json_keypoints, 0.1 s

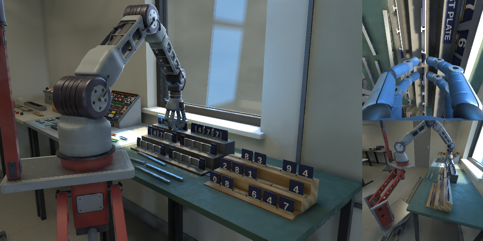R 697 -426 145, 1 1 -100, 45 -90 0, 13, tips 18 -15 147, 18 15 146, -18 14 146, -18 -15 147. Base. Camera -746 -1 516, 93 -29 -22, -30 -95 0
{"arm": {"points": [696.1, -426.8, 265.2, 690.0, -411.1, 145.2, 704.7, -440.7, 145.1], "thumb": [18.3, -14.5, 146.6], "index": [18.4, 14.5, 146.4], "middle": [-18.4, 14.2, 146.2], "ring": [-18.4, -14.6, 146.8]}, "base": [0.0, 0.0, 0.000]}

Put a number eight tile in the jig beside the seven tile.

{"arm": {"points": [645.3, -450.6, 267.2, 638.1, -435.1, 147.2, 652.9, -464.9, 147.1], "thumb": [18.2, -14.6, 146.6], "index": [18.4, 15.2, 146.3], "middle": [-18.4, 13.9, 146.1], "ring": [-18.4, -14.3, 146.9]}}
